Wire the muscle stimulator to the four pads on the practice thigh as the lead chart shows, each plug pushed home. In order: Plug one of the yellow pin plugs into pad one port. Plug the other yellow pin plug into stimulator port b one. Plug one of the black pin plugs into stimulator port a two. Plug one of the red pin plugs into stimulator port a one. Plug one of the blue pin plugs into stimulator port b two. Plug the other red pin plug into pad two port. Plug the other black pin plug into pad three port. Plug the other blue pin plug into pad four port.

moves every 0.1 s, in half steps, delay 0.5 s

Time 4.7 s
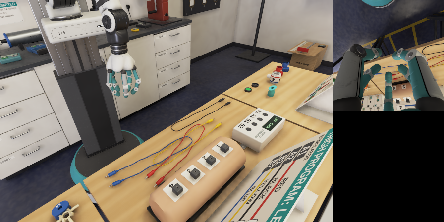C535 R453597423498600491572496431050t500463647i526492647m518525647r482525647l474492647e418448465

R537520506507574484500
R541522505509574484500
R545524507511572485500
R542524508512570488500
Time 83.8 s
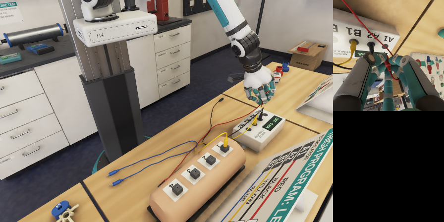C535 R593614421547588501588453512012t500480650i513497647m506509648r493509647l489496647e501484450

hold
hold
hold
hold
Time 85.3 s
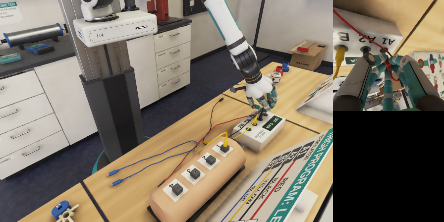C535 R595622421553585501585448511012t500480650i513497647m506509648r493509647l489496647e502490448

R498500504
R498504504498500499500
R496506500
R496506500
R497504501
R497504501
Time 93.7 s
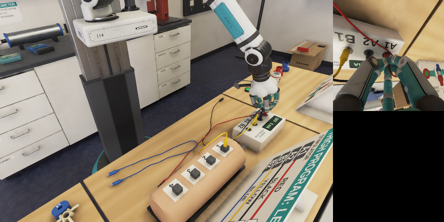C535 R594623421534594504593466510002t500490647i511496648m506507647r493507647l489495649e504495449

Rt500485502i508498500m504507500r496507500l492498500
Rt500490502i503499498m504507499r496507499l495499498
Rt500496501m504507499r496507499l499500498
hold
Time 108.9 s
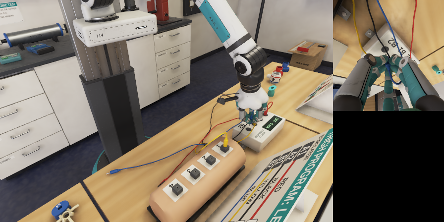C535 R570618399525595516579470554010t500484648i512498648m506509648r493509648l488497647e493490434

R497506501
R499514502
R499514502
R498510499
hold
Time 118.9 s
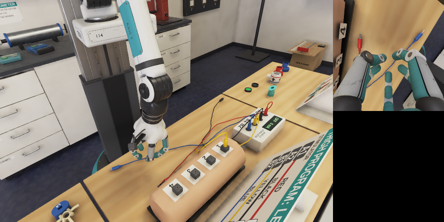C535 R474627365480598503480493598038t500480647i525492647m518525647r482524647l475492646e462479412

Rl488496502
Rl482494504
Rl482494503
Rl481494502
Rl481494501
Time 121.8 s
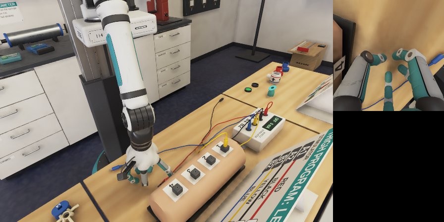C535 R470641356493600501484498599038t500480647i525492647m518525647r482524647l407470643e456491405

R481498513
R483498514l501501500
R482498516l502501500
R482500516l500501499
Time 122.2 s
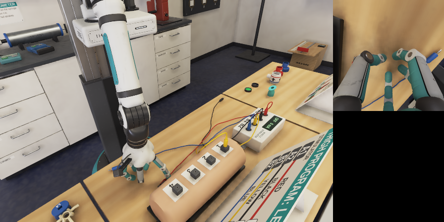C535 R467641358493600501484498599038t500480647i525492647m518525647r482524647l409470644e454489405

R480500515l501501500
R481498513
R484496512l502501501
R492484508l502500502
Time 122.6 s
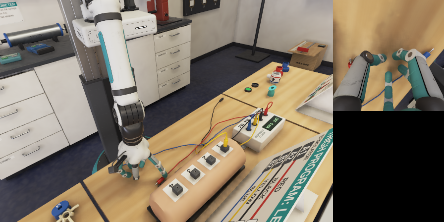C535 R463641362493600501484498599038t500480647i525492647m518525647r482524647l408470643e452487405

R501472503500502500500
R510474502498514499500l500499500
R514486508498526499500
R515492511499530497500
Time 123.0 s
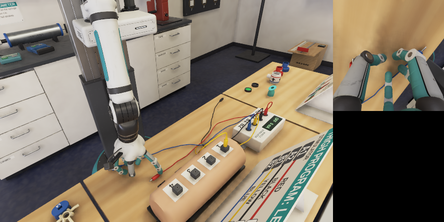C535 R459641365493600501484498599038t500480647i525492647m518525647r482524647l408471643e450485405

R517492512497530497500
R517490512496530498500l499500500
R517490512499532497500
R516492509499532497500
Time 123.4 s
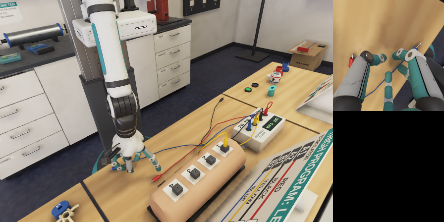C535 R461636366494600501495499600038t500480647i525492647m518525647r482524647l409470644e451482407

R515492511499530497500
R517492512497530497500
R517492512496530498500
R515492511498530499500
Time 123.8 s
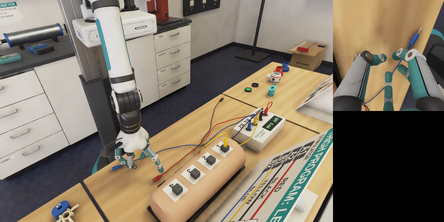C535 R465635368495600500515500599038t500480647i525492647m518525647r482524647l408470644e453479408

R515490511499530497500
R515492511499530497500
R515492511499528497500
R510494507498518499500
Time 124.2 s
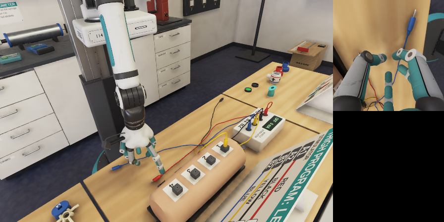C535 R469633370497600499541502591038t500480647i525492647m518525647r482524647l408470644e455478410

R501498503498506499500
hold
hold
Rt500488500l506502503
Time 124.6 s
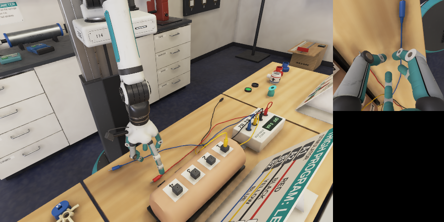C535 R472632372498600499559502581038t500480647i525492647m518525647r482524647l408470644e457476412

Rt500485499l509503503
Rt500485500l519506507
Rt500492500l519506506
Rl519506505
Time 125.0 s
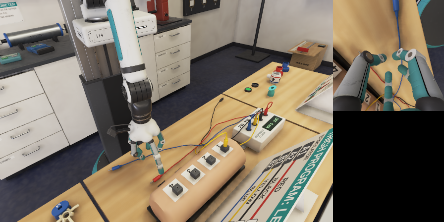C535 R473632372499600498563502578038t500480647i525492647m518525647r482524647l408470644e457476412

Rl519506503
Rl520506502
Rl519506501
Rl519506499
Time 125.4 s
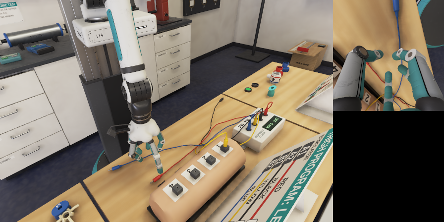C535 R473632372499600498563502578048t500465647i525492647m518525647r482524647l420474648e457476412

Rl519506498
Rl519506497
Rl516505496
R499496497500502500500l512504496
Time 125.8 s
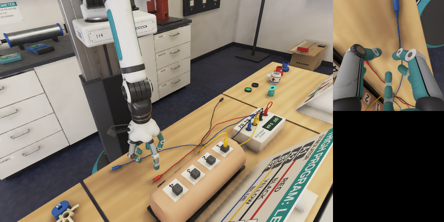C535 R473632372499600498563502578049t500463647i525492647m518525647r482524647l443481653e457476412

R498490486500510500500
R493482471497520501500
R491482457498534504500
R492484448500542504500l501501499
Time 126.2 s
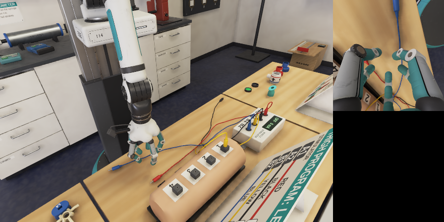C535 R473632372499600498563502578049t500463647i525492647m518525647r482524647l465488651e457476412

R493486451501540507500
R495492458503532508500
R496506474502520505500
R497516488501510503500
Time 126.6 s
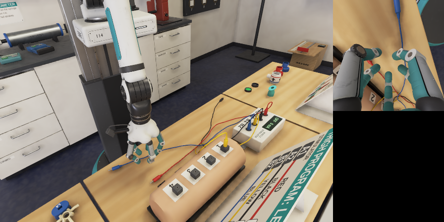C535 R472629366497600498574504567049t500463647i525492647m518525647r482524647l474491647e456476411

R497512497
hold
R497498501
hold
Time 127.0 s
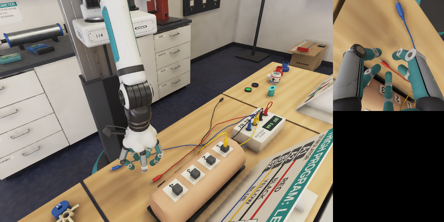C535 R471627357492600501588506548049t500463647i525492647m518525647r482524647l475492647e455480409

Rr494509500
Rr491513502
Rr489516504
Rr488516502
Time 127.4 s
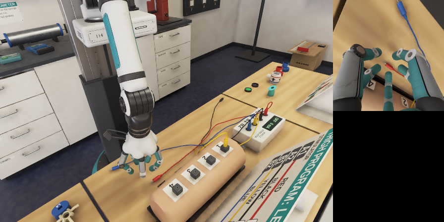C535 R471630356492600501589507546049t500463647i525492647m518525647r482524647l475492647e455482408

Rr488516501
Rr488516500
Rr488516499
Rr488516497
Rr490514497
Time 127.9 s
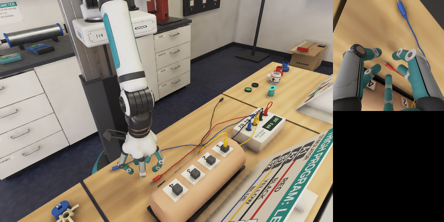C535 R471630356492600501589507546060t500463647i525492647m518525647r473538650l475492647e455482408

hold
hold
R487510501502498501500
R476522500502496501500
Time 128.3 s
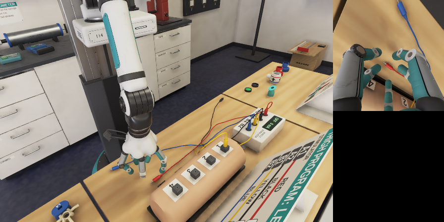C535 R471630356492600501589507546077t500463647i525492647m518525647r457559649l475492647e455482408

R474530499500494500500
R478530499500494500500
R485528500500496500500
R493524501
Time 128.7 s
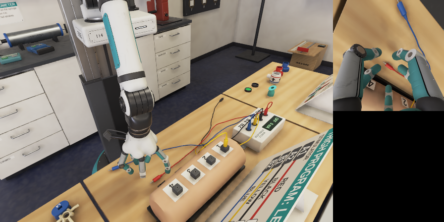C535 R470631356491600502588507546085t500463647i525492647m518525647r451568647l475492647e455483408

R498520504498498499500
R499512502
R492506508
R486500516
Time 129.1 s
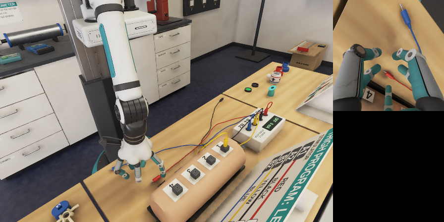C535 R465637356491600502586507550085t500463647i525492647m518525647r451568647l475492646e453488405

R485498519
R484498521
R483498519
R483498519
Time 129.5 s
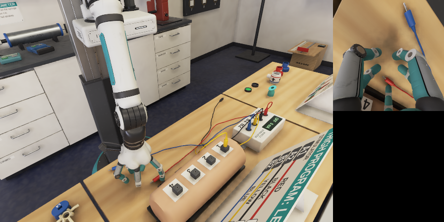C535 R465641357491600501586507551085t500463647i525492647m518525647r451568647l475492646e453490404

R483498519
R486496518
R491486511
R502474501
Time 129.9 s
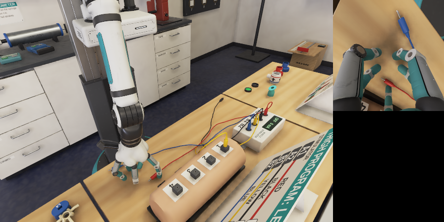C535 R462641360491600501586507551085t500463647i525492647m518525647r451568647l475492646e452488405

R523474502501496498500
R544482504501492498500
R552484506500490496500
R554484507498490495500
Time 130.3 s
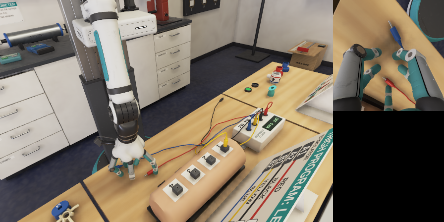C535 R459640364491600501586507550085t500463647i525492647m518525647r451568647l475492646e451485405

R552486506498490495500
R552486506500490496500
R552484506501490494500
R549486504501490494500
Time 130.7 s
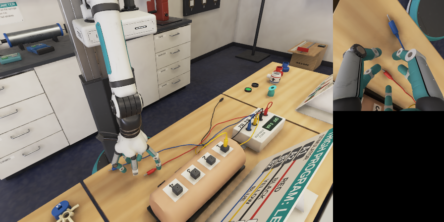C535 R467635364493600501583505555085t500463647i525492647m518525647r451568647l475492646e455482408

R528490501499494497500
R508496501
hold
hold
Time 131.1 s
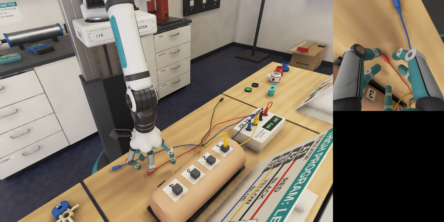C535 R479632365497600500579503561085t500463647i525492647m518525647r451568647l475492647e460481411

Rr503496500
R497498501r512484504
Rr512484503
Rr512484502
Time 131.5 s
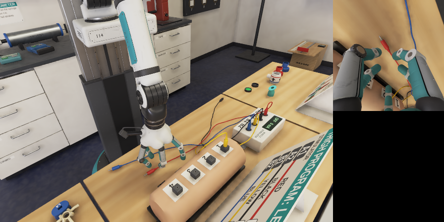C535 R483631365498600499577502563085t500463647i525492647m518525647r451568647l475492647e462480412

Rr512484500
Rr511484499
Rr511484498
Rr511485497
Rr510487497
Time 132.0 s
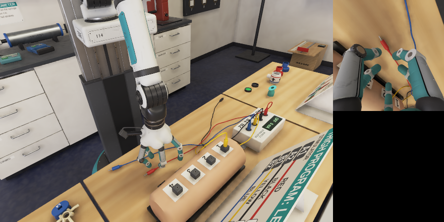C535 R483631365498600499578502563072t500463647i525492647m518525647r462552650l475492647e462480412

Rr507491498
hold
hold
hold
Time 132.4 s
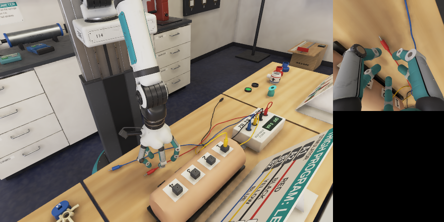C535 R483631365498600499578502563057t500463647i525492647m518525647r475534648l475492646e462480412

Rr500499500
hold
hold
hold
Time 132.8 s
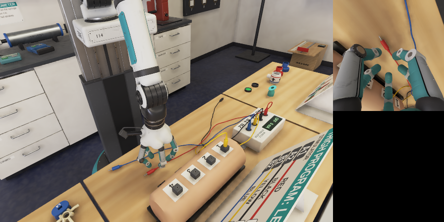C535 R483631365498600499578502563049t500463647i525492647m518525647r482525646l475492647e462480412

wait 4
R486510498501504498500
R475522493502508496500
R475530493502510495500
R480530496502510495500
R489526500
R497522503501504498500
R499516502
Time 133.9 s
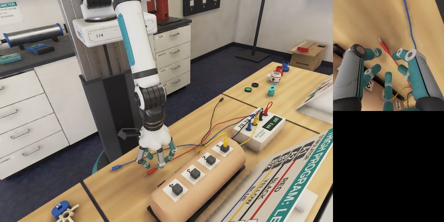C535 R480635364500600500580500560049t500463647i525492647m518525647r482525646l475492647e460482410

R499512502
R499508502497500503500
R501506503495500506500t500500499
hold
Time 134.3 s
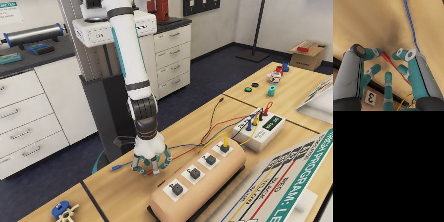C535 R479641364502600502583498556049t500463647i525492647m518525647r482525646l475492646e459487407

R499502502t500501499
Rt500502500
hold
Rt500499501i496501501m497496501r503496501l505501501
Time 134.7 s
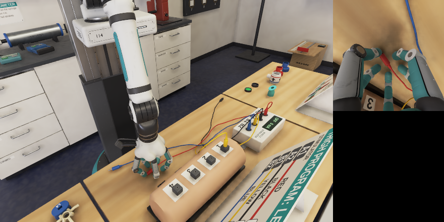C535 R479642364499600499583501556049t500463647i525492647m518525647r482525646l475492646e460489407

Rt500501501
Ri496501500
Rt500501501i496501500m497495500r503496500l504501500
Rt500501501i496502500m496495499r504495499l504502500
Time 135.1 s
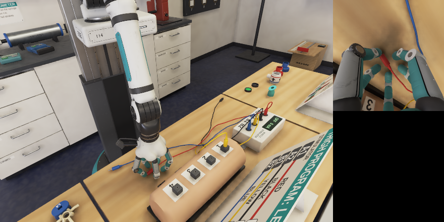C535 R479643364499600499583502556049t500464646i525492647m518525647r482525646l475492647e460489407

Ri496502500l504502500
Ri496502500l504502500
Rt500499499i495501499l505501499
Rt500499498i494501499l506502499
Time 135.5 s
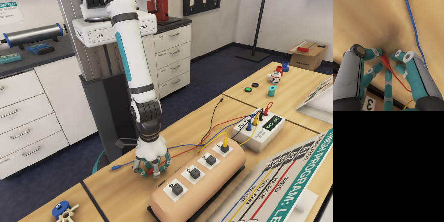C535 R479642364499600499583502556042t500464647i521493648m515521648r485521647l480493648e460489407

Rt500498498i494502498l506502498
Rt500499498i493502498l506502498
Rt500500499i493502497l507502497
Rt500502500i493502497l507502497
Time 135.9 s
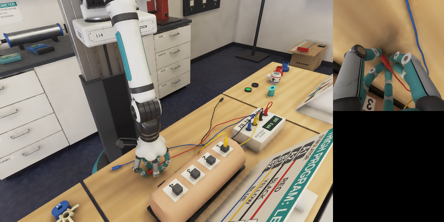C535 R479642364498600499583502556036t500464647i517495648m512517647r488517647l484495648e460489408

Rt500504502l507501497
Rt500505503
R499492502t500505503
R499484502t500505501i493500497l506499497
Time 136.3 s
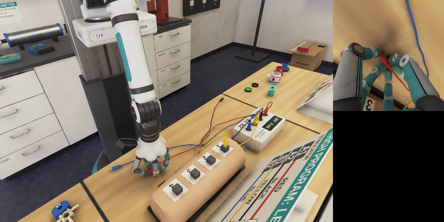C535 R479643364499600499583501556036t500462645i512497647m512517647r488517646l488497647e460489407

R499470502
R497458501t500494498
R497456501
R497460501t500494498
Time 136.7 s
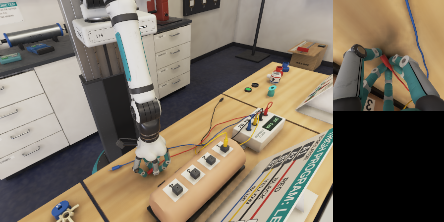C535 R479642364499600499583501556034t500466648i513498647m512517647r488517646l489498647e460489408

R497476501t500498499l506500497
Rt500501500
R499498502t500502500
hold
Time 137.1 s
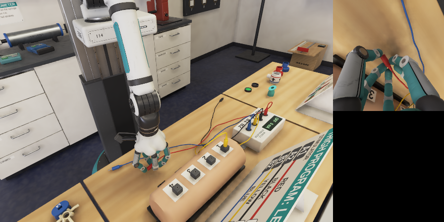C535 R479635364499600499583501556036t500463647i512497647m512517647r488517646l488497647e459482410

hold
hold
Rt500505503m497496500r503496500
Rt500507501
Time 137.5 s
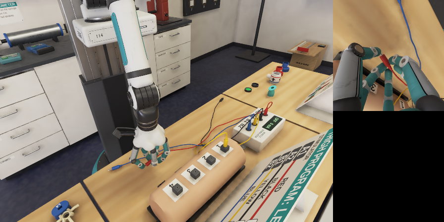C535 R479632364499600499583501556037t500462646i512497647m512517647r488517646l488497647e459480410

Rt500508501
Rt500508500m497496500r503496500
Rt500508500m497496500r503496500
Rt500509500l506499497
Rt500509500i493499497m498496499r502496499
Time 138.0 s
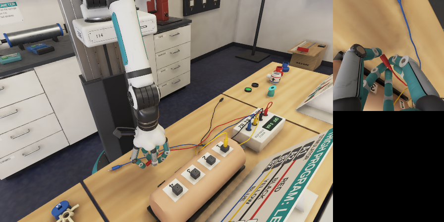C535 R479632364499600499583501556029t500466648i512497647m510514647r490514647l488497647e459480411

hold
hold
hold
hold
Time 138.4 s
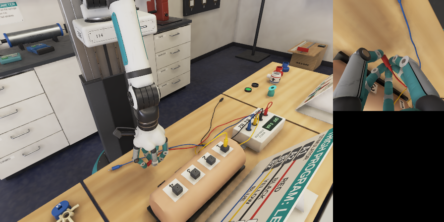C535 R479632364499600499583501556022t500470650i512498647m507511648r492511647l488498647e459480411

hold
Rt500505499m497495498r504495498
Rt500506498l506501497
Rt500508498i493501497
